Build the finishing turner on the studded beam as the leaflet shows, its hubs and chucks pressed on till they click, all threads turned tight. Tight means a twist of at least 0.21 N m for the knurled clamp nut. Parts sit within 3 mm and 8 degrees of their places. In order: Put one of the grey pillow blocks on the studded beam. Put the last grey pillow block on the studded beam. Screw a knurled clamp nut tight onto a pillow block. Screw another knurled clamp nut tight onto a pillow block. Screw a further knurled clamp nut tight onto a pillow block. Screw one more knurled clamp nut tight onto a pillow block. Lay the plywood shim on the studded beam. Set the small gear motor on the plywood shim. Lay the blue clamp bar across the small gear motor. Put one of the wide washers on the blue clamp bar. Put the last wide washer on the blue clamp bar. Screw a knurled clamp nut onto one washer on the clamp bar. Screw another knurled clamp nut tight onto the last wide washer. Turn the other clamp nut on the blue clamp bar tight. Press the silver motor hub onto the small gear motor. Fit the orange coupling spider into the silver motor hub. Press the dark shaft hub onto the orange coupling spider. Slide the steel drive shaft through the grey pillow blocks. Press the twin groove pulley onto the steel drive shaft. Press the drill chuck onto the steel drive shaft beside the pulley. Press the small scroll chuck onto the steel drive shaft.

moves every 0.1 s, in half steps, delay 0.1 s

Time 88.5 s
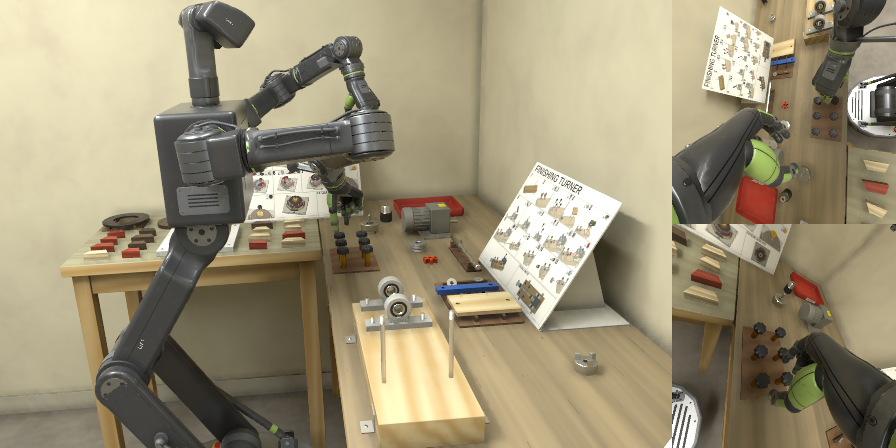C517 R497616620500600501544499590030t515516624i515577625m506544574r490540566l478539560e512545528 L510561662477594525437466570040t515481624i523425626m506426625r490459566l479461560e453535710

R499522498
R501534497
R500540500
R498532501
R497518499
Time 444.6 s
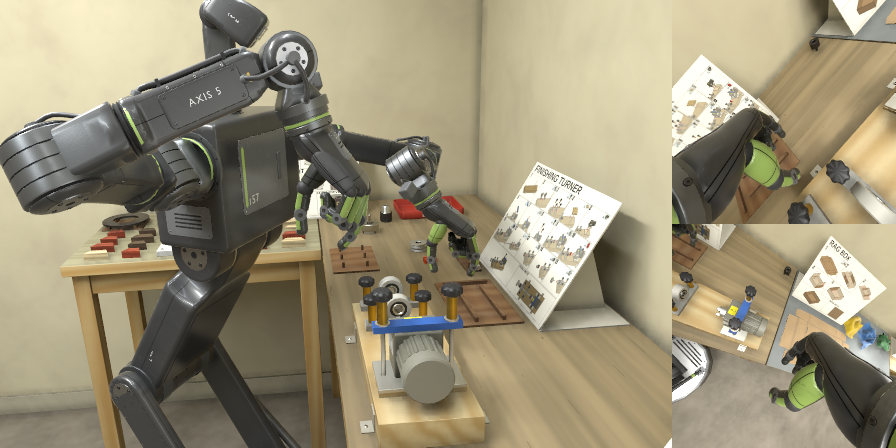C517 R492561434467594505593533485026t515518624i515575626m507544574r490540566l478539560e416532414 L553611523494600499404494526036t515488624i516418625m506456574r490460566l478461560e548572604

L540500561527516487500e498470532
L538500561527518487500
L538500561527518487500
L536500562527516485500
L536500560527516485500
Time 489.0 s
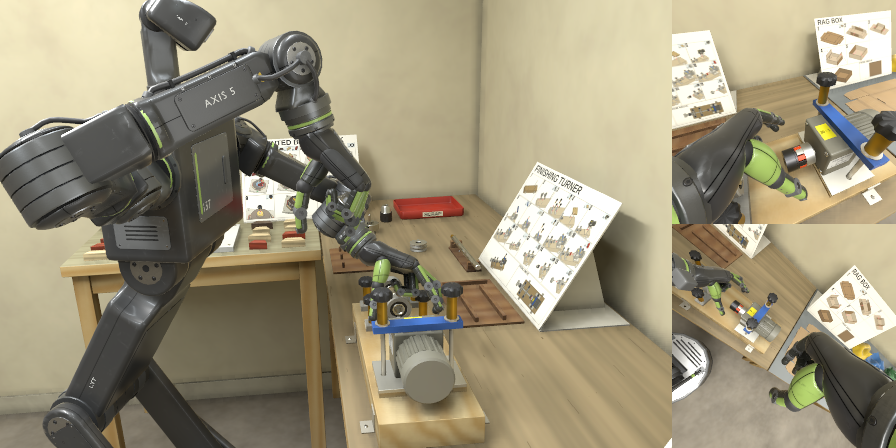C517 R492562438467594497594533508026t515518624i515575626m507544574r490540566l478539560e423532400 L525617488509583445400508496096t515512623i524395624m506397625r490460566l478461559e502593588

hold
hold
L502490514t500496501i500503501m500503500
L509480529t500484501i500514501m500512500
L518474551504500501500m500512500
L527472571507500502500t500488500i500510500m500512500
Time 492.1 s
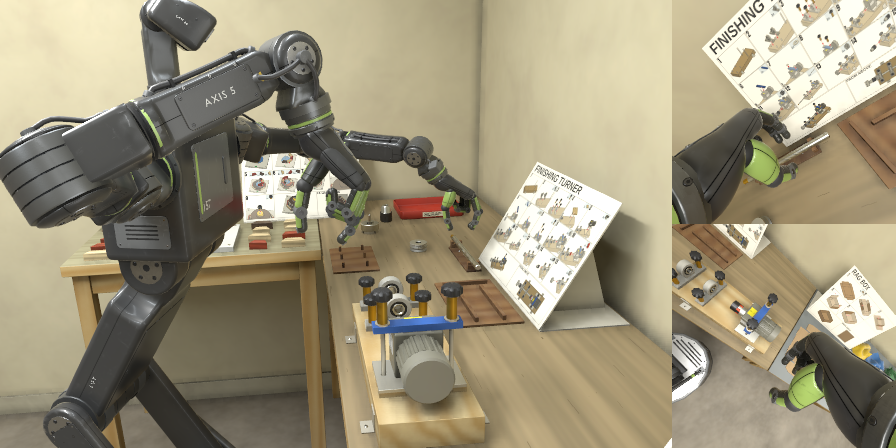C517 R492561439467594497594533508026t515518624i515575626m507544574r490540566l478539560e423532400 L576619616501600493400500493040t515480624i524426625m506425625r490460566l478461560e481565646

L520548550508500500500
L509536529
L502520512
L499506503
L497500499
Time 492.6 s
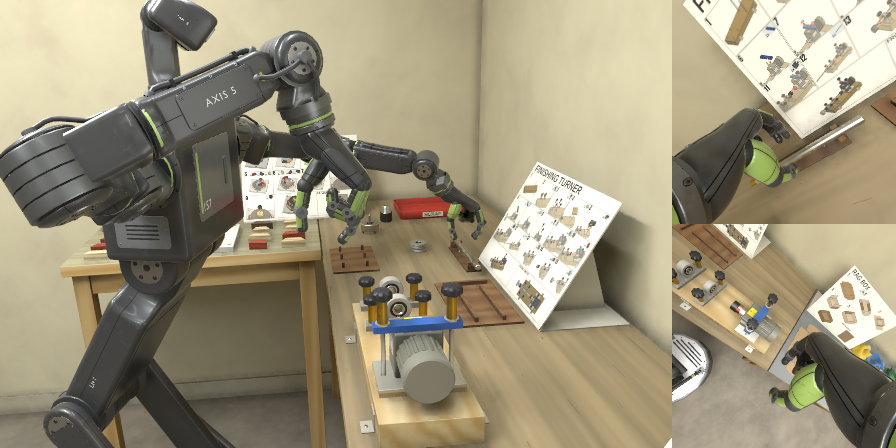C517 R492561439467594497594533508026t515518624i515575626m507544574r490540566l478539560e423532400 L582630628500600498400500492040t515480624i524426625m506425625r490460566l478461560e484569643

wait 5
L497496499
hold
hold
L499502498
L499510496
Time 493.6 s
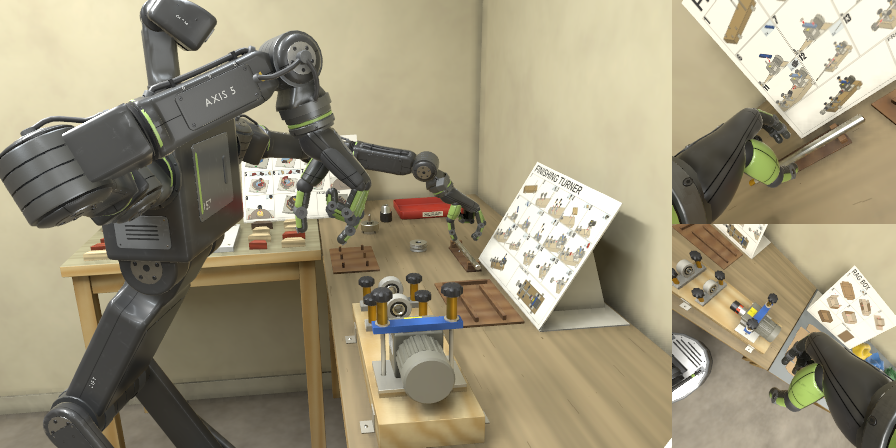C517 R492561439467594497594533508026t515518624i515575626m507544574r490540566l478539560e423532400 L582631628500600498400500492040t515480624i524426625m506425625r490460566l478461560e484569643

L497522497
L497528497500502500500
L499530496
L497528497
L497518499
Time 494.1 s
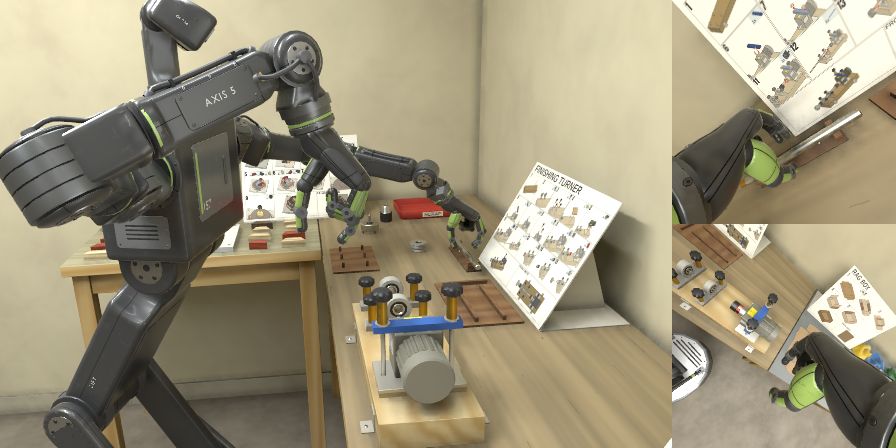C517 R492561439467594497594533508026t515518624i515575626m507544574r490540566l478539560e423532400 L582637627500600498400500493040t515480624i524426625m506425625r490460566l478461560e485572641

L498508501
L497502499
L497500499
hold
Lt500495500i500505500m500504500
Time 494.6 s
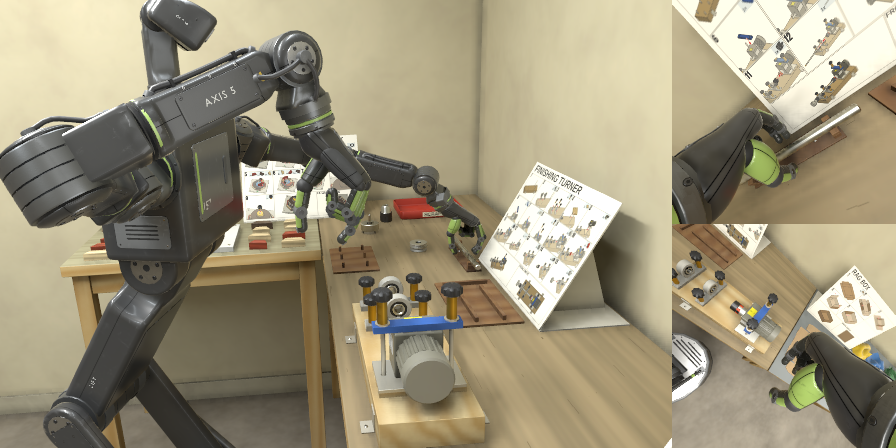C517 R492561439467594497594533508026t515518624i515575626m507544574r490540566l478539560e423532400 L582640627500600498400500493040t515480624i524426625m506425625r490460566l478461560e485573641

hold
Li500505500m500504500
Lt500496500i500505500m500504500
Li500505500m500504500
Lt500497500i500505500m500504500
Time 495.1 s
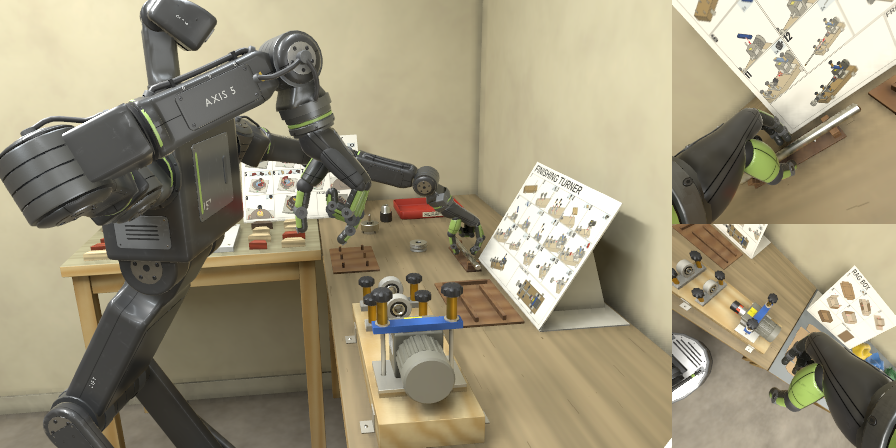C517 R492561439467594497594533508026t515518624i515575626m507544574r490540566l478539560e423532400 L582640627500600498400500493029t515475624i524432625m506430625r490460566l478461560e485573641

Lt500497500i500505500m500504500
Lt500496500i500505500m500504500
Lt500496500i500505500m500504500
Lt500496500i500505500m500504500
Lt500496500i500501500m500504500
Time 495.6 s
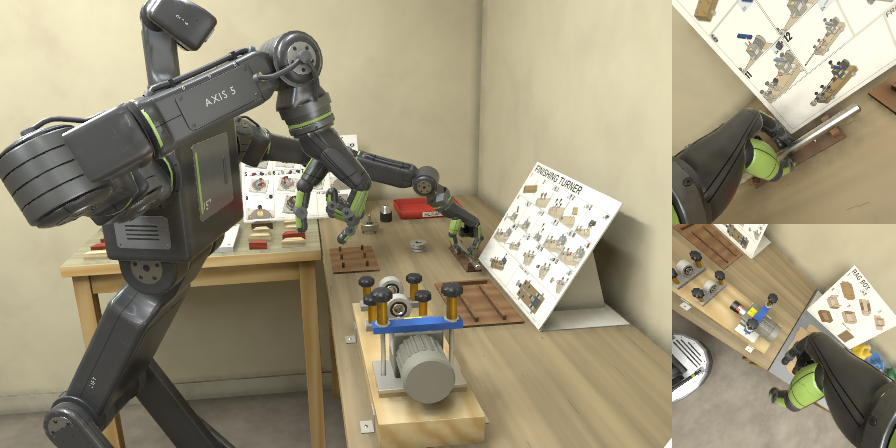C517 R492561439467594497594533508026t515518624i515575626m507544574r490540566l478539560e423532400 L582640627500600498400500493016t515470624i524440626m506437625r490460566l478461560e485573641

Lt500496500m500504500
Lt500501500m500504500
Lt500496499i499504499m500501500r500500499l501500499
Lt501485495i498510497m500506497r500500497l501499498
Lt503475490i498514495m499510494l501500497
L497496499t503472488i498515494m499512493r500500497l501500497
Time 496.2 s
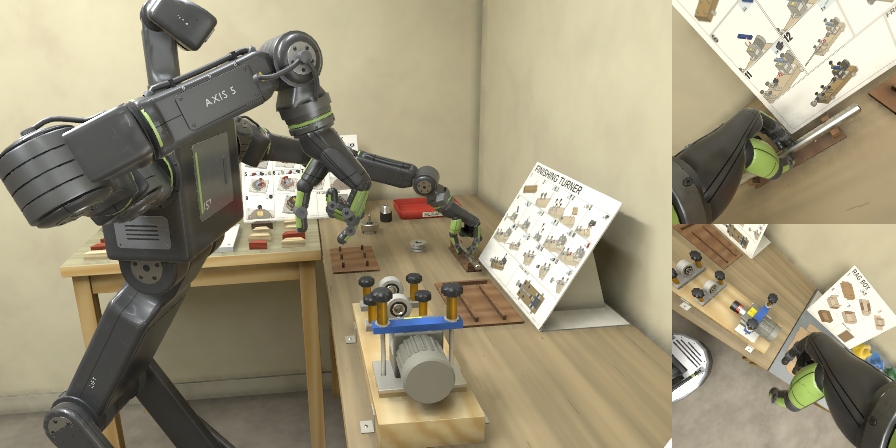C517 R492561439467594497594533508026t515518624i515575626m507544574r490540566l478539560e423532400 L582640627500600498400500493011t515467624i524442626m506441625r490460565l479461559e485573641

L497490499t503473489m499512494r500500497l501500497
L497482499r500500497e503486503
L497466499i496515494r500500497l500500498e498482507
L497448497r500500497l500500498e497480509
L494432494
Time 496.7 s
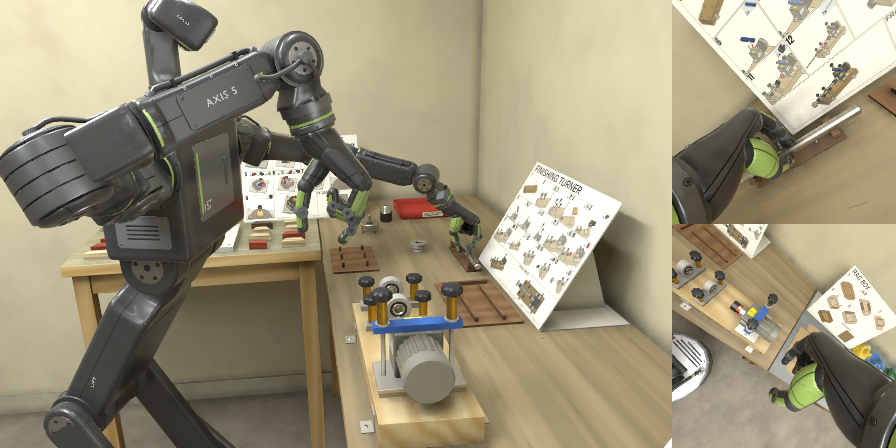C517 R492561439467594497594533508026t515518624i515575626m507544574r490540566l478539560e423532400 L582636627500600498400500493009t514466624i524443625m506442624r490460560l479461554e484570642

L491424486i497514494r500499497l500499498
L485422473
L480426462
L474430451r500499499l500499499
L471436440
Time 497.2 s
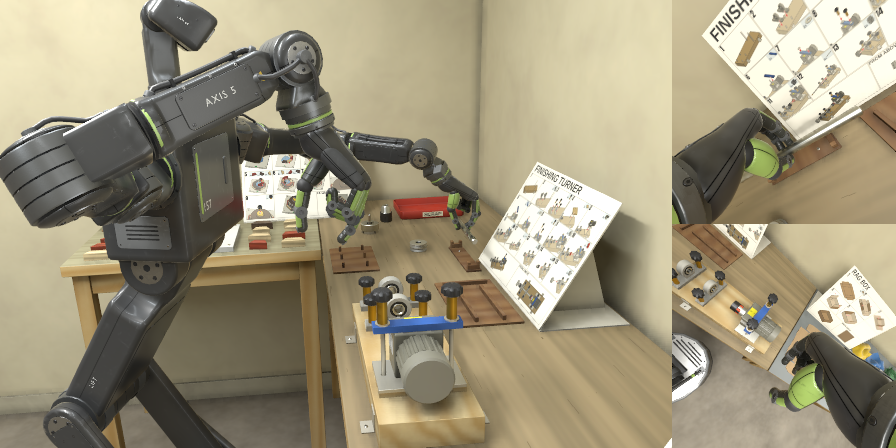C517 R492561439467594497594533508026t515518624i515575626m507544574r490540566l478539560e423532400 L579619622500600498400500493009t514466624i524443625m506442624r490459557l479460552e482565646

L464446432
L461452424r499499499l500499499
L458460421
L457464417
L456470413
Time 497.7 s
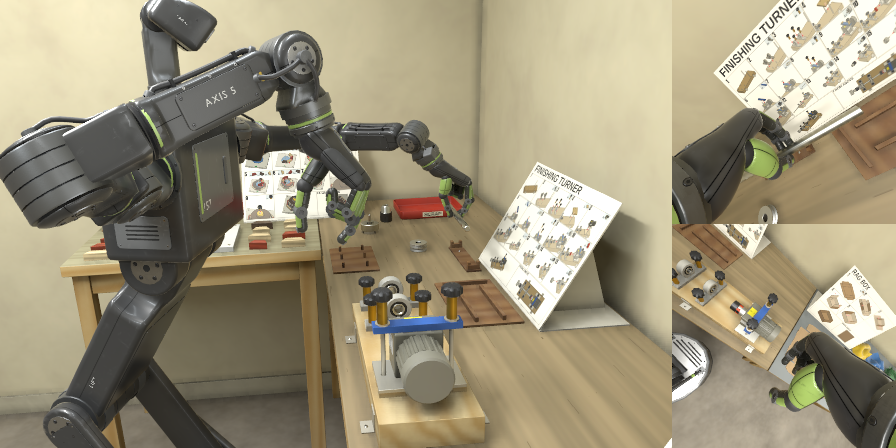C517 R492561439467594497594533508026t515518624i515575626m507544574r490540566l478539560e423532400 L569606603500600499400500493009t514466624i524443625m506442624r490458556l478458551e481562646

L456476413e527494479
L455480416
L455484418
L458490419
L458494421
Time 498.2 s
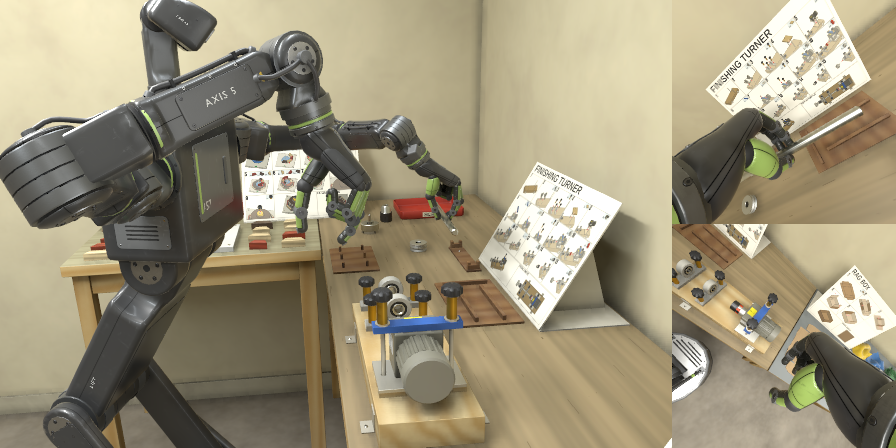C517 R492561439467594497594533508026t515518624i515575626m507544574r490540566l478539560e423532400 L557601580500600499400500493009t514466624i524443625m506442624r490458556l478458551e488562641

L460500427
L464506434
L474506451
L483504472
L491500490
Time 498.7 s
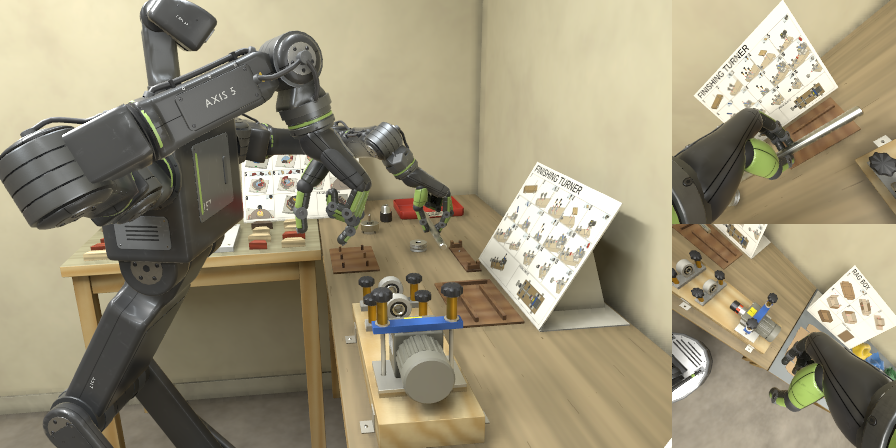C517 R492562438467594497594533508026t515518624i515575626m507544574r490540566l478539560e423532400 L548602561500600499400500493009t514466624i524443625m506442624r490458556l478458551e496565632

L495498497
L498496501
hold
Lt505473488r500499500
hold
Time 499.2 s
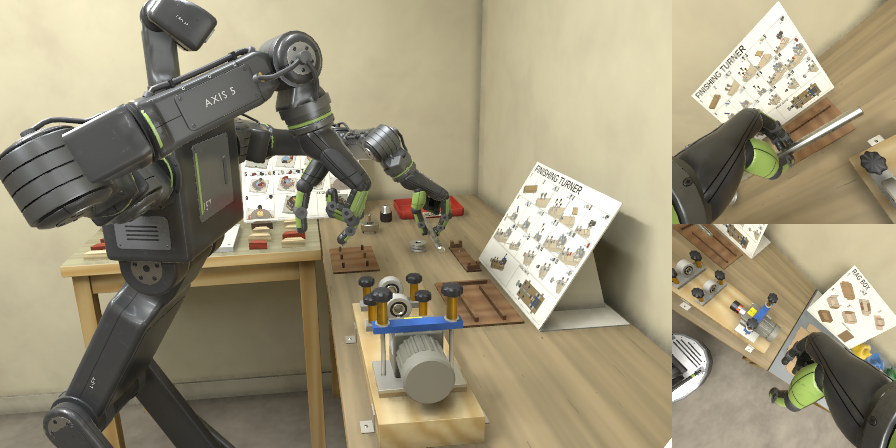C517 R492562438467594497594533508026t515518624i515575626m507544574r490540566l478539560e423532400 L547603560499600499400499493009t514466624i524443625m506442624r490458556l478458551e497566631

L499496503
hold
L499496503
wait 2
B499500500
B491501500
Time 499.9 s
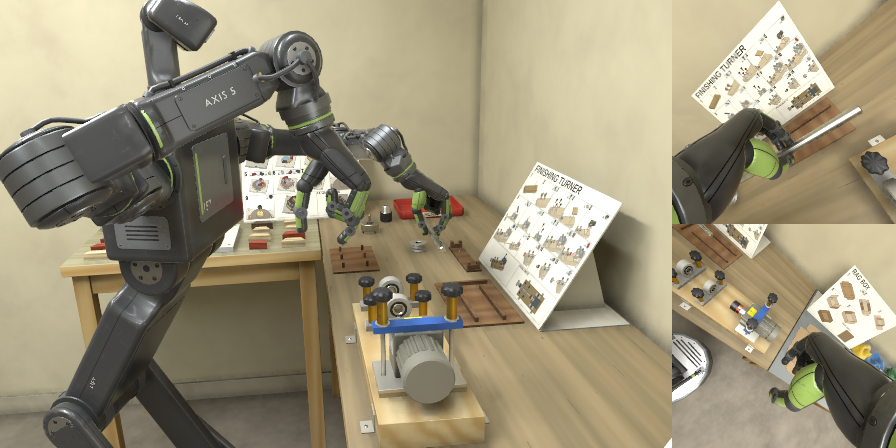C517 R492562438467594497594533508026t515518624i515575626m507544574r490540566l478539560e423532400 L547603560499600499400499493009t515466624i524442625m506442624r490457556l478458551e497566631

B476502501
B461503502
B452504502
B450504501
B456504501
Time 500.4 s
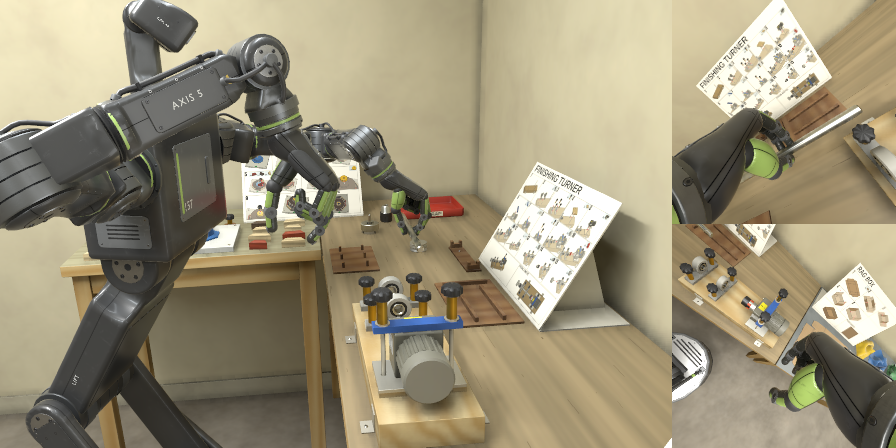C517 R478562443467594497594533508026t515518624i515575626m507544574r490540566l478539560e408532404 L533603565499600499400499493009t515466624i524442625m506442624r490457556l478458551e481565636

B470503501
B487501500
hold
hold
hold
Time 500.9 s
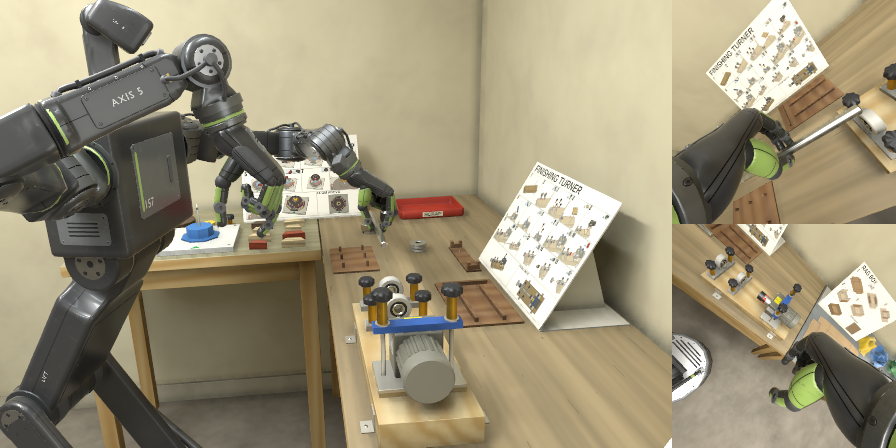C517 R464561448467594497594533508026t515518624i515575626m507544574r490540566l478539560e397532409 L519603569500600499400500493009t515466624i524442625m506442624r490457556l478458551e469566639

hold
hold
hold
hold
hold
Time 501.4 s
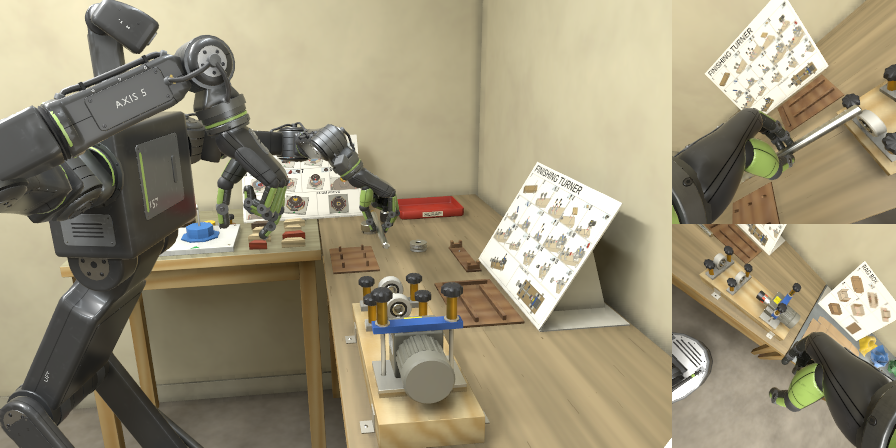C517 R464561447467594497594533508026t515518624i515575626m507544574r490540566l478539560e396532408 L519603569500600499400500493009t515466624i524442625m506442624r490457556l478458551e469566640

hold
L498498501
L494502502
L496518501
L499536503
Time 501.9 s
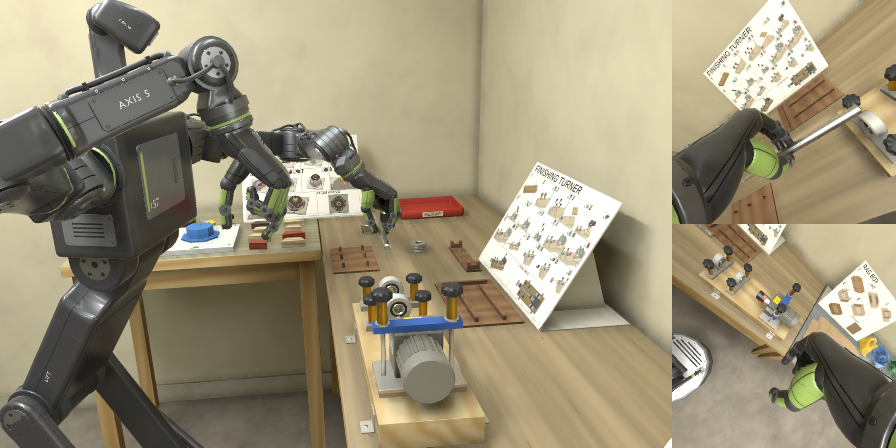C517 R465562447467594497594533508026t515518624i515575626m507544574r490540566l478539560e397532408 L520604569499600499400499493009t515466624i524442625m506442624r490457556l478458551e468566640

L499556503
L500566500
L498564501
L496552501
L496534501
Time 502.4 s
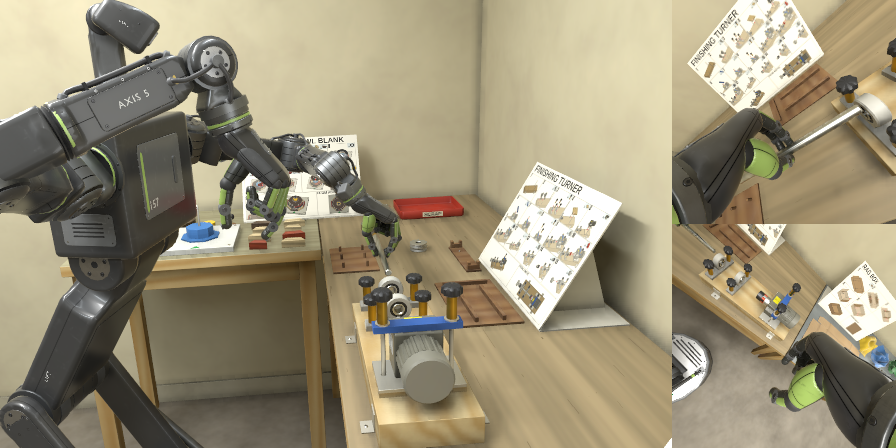C517 R465562447467594497594533508026t515518624i515575626m507544574r490540566l478539560e397532408 L520619569499600499400499493009t515466624i524442625m506442624r490457556l478458551e467573640

L498518501
L498506501
L498500501
hold
hold
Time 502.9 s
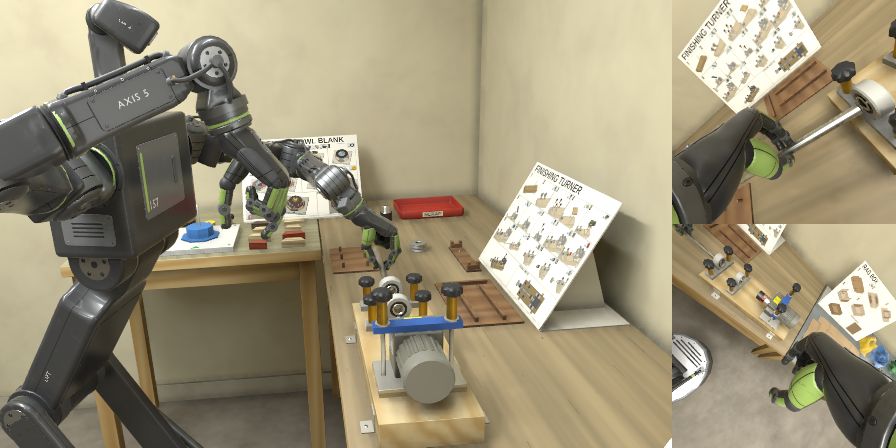C517 R465562447467594497594533508026t515518624i515575626m507544574r490540566l478539560e397532408 L520625569499600499400499493009t515466624i524442625m506442624r490457556l478458551e466575639

hold
L499494503496500499500
L499494503494502500500
L497494503494502500500
L498496501494502500500
L498496501496500499500
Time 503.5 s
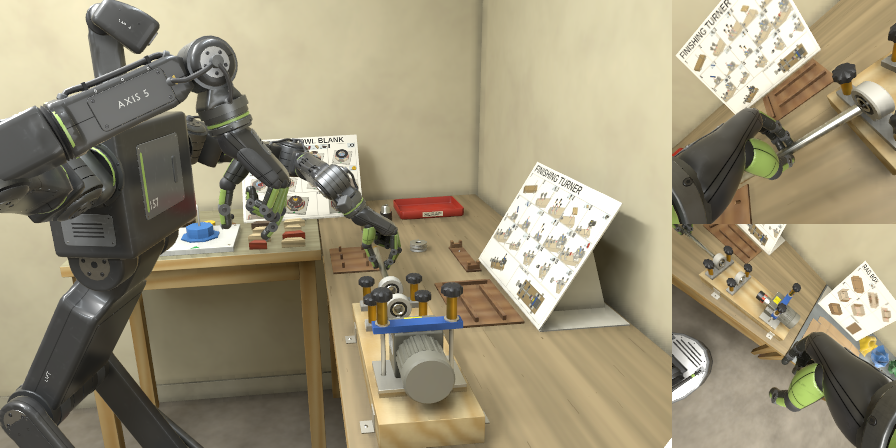C517 R465562447467594497594533508026t515518624i515575626m507544574r490540566l478539560e397532408 L520625569500600495400499494009t515466624i524442625m506442624r490457556l478458551e464575641

L499496503497500499500
hold
hold
hold
hold
hold
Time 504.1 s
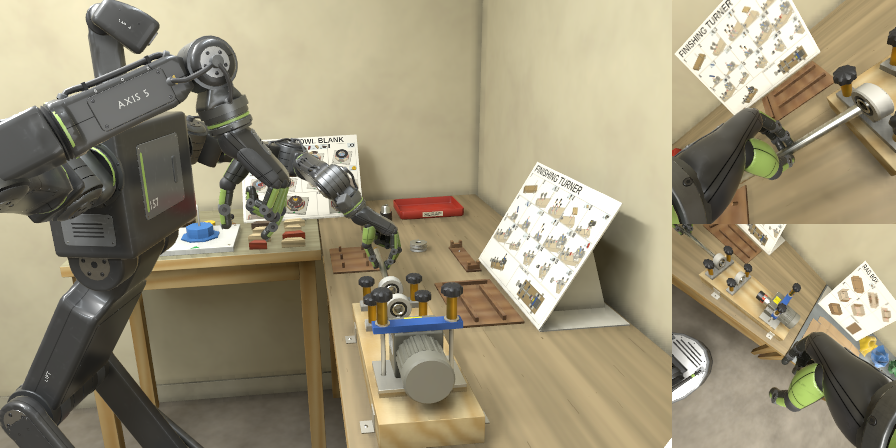C517 R465562447467594497594533508026t515518624i515575626m507544574r490540566l478539560e397532408 L520625569500600493400500494009t515466624i524442625m506442624r490457556l478458551e464575642

L496496499
hold
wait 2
L498494501
L496490499
L494486500e504490499
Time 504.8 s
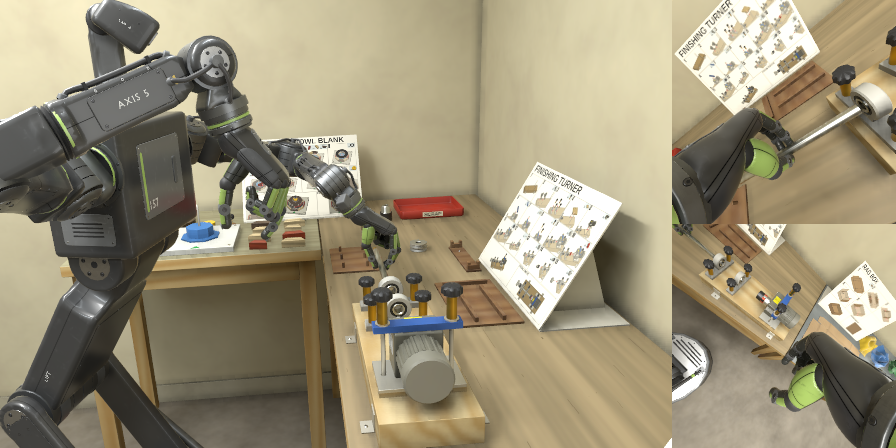C517 R465562447467594497594533508026t515518624i515575626m507544574r490540566l478539560e397532408 L520625569500600493400499494009t515466624i524442625m506442624r490457556l478458551e464575642

L494486502
L496490499
L497494497
L498494494
L500494494t503474489i497515494
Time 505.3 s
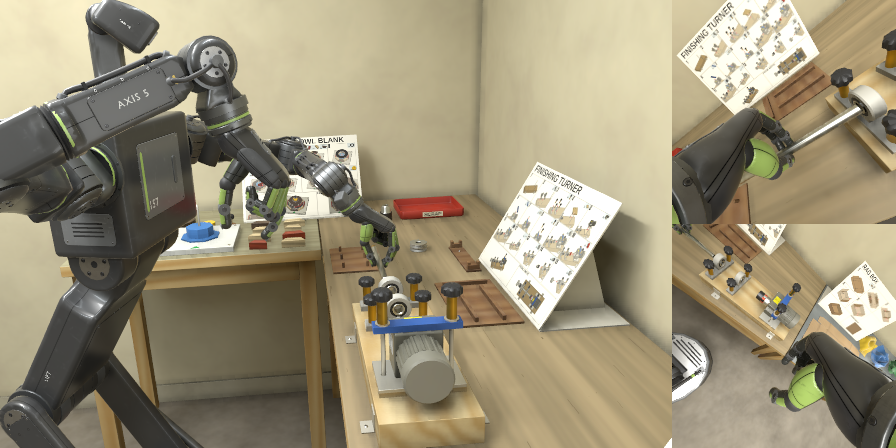C517 R465562447467594497594533508026t515518624i515575626m507544574r490540566l478539560e397532408 L519623568500600493400499494009t515466624i524442625m506442624r490457556l478458551e464574642

L498496494
L498496494
L498496494
L498496501
hold
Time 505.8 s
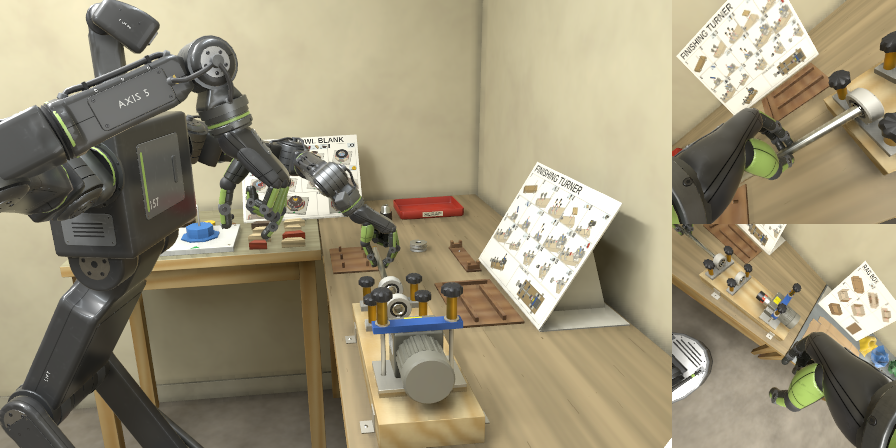C517 R465561448467594497594533508026t515518624i515575626m507544574r490540566l478539560e397532408 L519623567500600493400499494009t514466624i524442625m506442625r490457556l478458551e465574641

hold
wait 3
L499496503
L500498506496502499500
L501502510494502500500
L502502512494504500500
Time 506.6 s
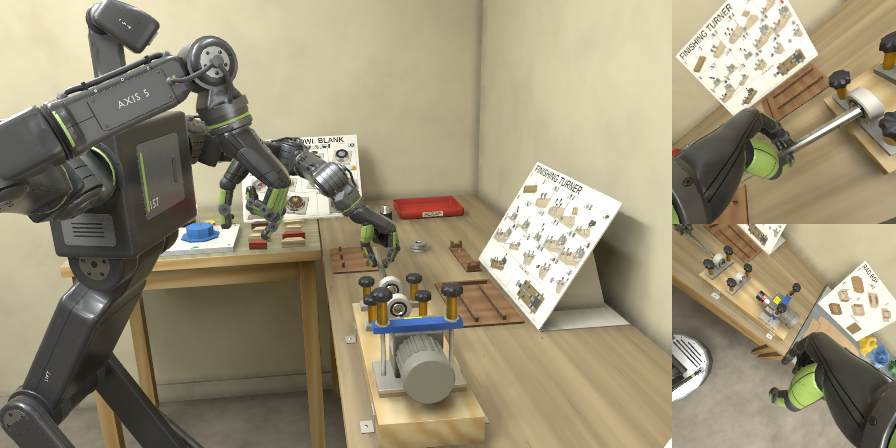C517 R465562447467594497594533508026t515518624i515575626m507544574r490540566l478539560e397532408 L519624568500600492400499495009t514466624i524442625m506442624r490457556l478458551e464574642

L501502510494504500500
L500502508496502499500
hold
hold
hold
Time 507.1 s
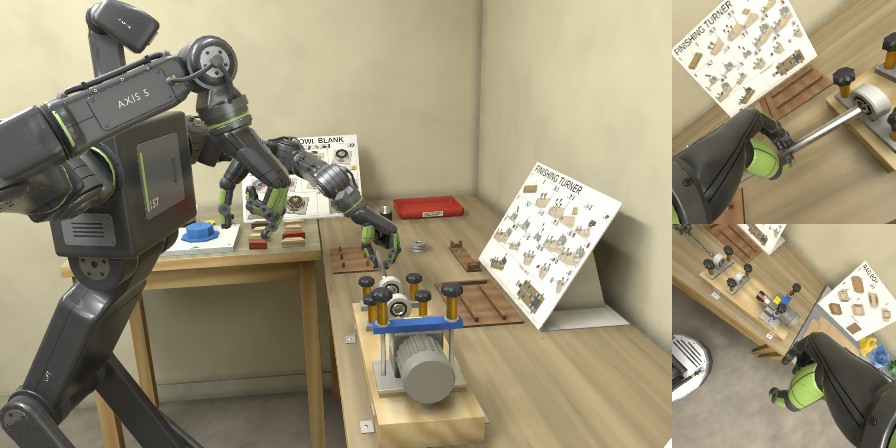C517 R465561447467594497594533508026t515518624i515575626m507544574r490540566l478539560e397532408 L520625570500599488400500497009t514466624i524442625m506442624r490457556l478458551e462574645

L496492501
L496488501
L496486501
L494486502
L494486502
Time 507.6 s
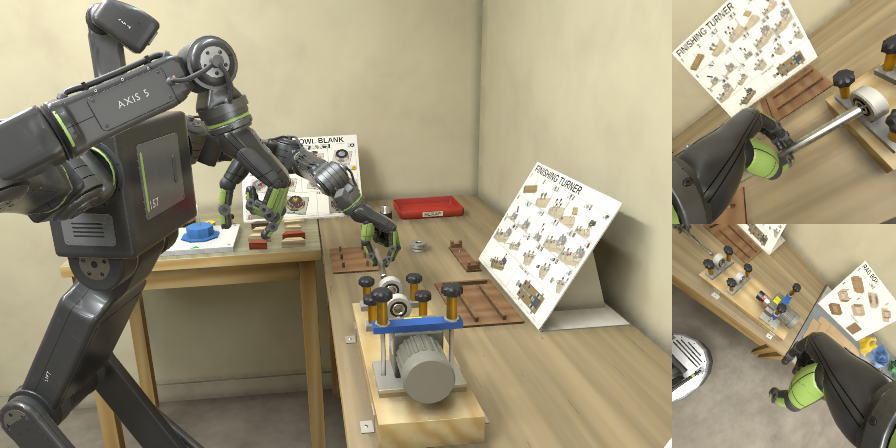C517 R465562447467594497594533508026t515518624i515575626m507544574r490540566l478539560e397532408 L519624570500599488400500497009t514466624i524442625m506442624r490457556l478458551e462574645

L496488499t505474489
L497490497
L498494494
L500496494
L500496494
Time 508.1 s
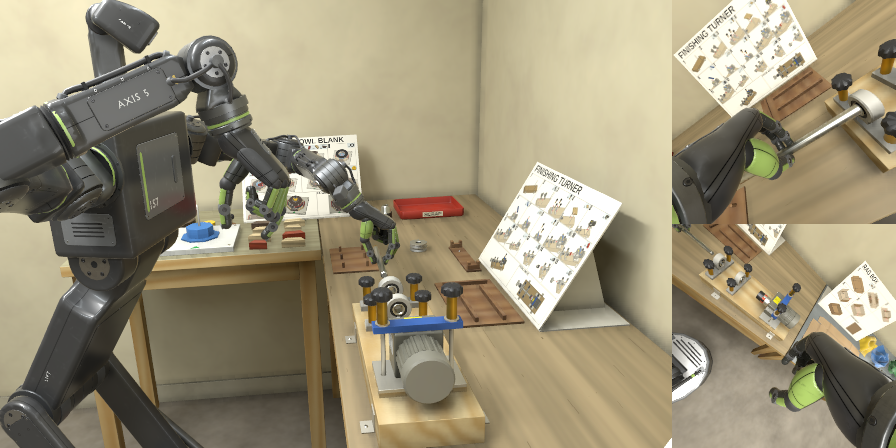C517 R465562447467594497594533508026t515518624i515575626m507544574r490540566l478539560e397532408 L519622569500599488400500497009t515466624i524442625m506442624r490457556l478458551e462573645

L498496494
L498496492
L498496492
L500496492
L500496494
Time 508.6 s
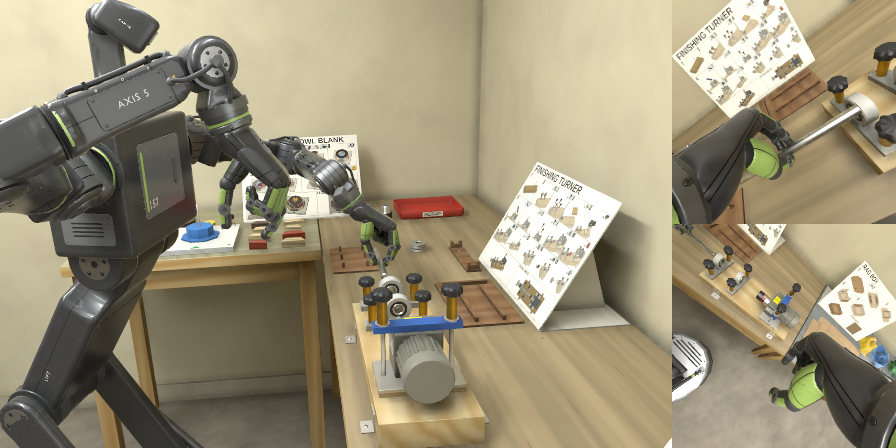C517 R465562447467594497594533508026t515518624i515575626m507544574r490540566l478539560e397532408 L519622567500599488400499497009t515466624i524442625m506442624r490457556l478458551e463574643

L498496494
L496496501
hold
hold
hold
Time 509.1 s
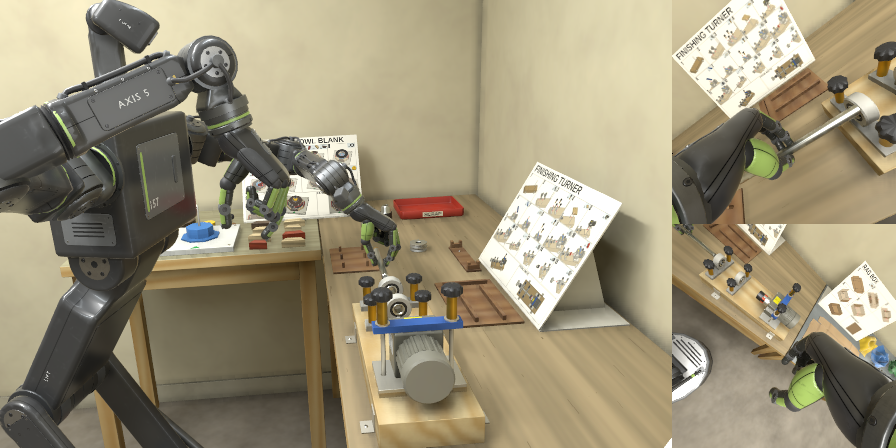C517 R465562447467594497594533508026t515518624i515575626m507544574r490540566l478539560e397532408 L519623567500599488400500497009t515466624i524442625m506442624r490457556l478458551e463574643

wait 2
L499498504497500499500
L499500509496502499500
L498502515494502500500
L499504517491502499500
L501504516491502499500
